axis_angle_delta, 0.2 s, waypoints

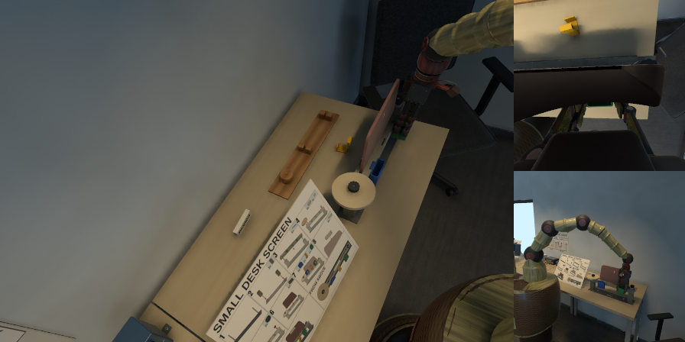R 419 -555 121, 10 10 -99, 1 -99 -10, 49. Base. Camera 327 231 929, 43 -42 -80, -83 -52 -18

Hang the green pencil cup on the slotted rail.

position: 0.2 -0.1 -0.6; rotation: -1.00 -0.03 0.01 4.8; gripper: 3.8
base: 0.0 0.0 0.0
